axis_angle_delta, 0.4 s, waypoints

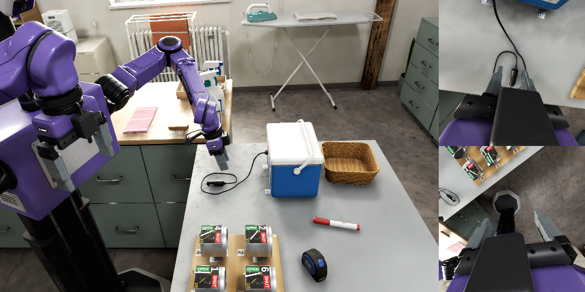R 392 -162 450, 0 0 -100, 0 -100 0, 94. L 422 334 96, 21 9 -97, 37 -93 0, 40. Base. Camera 829 -470 805, -38 72 -58, 91 42 -7

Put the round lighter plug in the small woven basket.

right position: 0.0 0.0 0.0
left position: -2.6 -2.6 -0.5; rotation: -0.40 0.92 0.02 12.7
base: 0.0 0.0 0.0
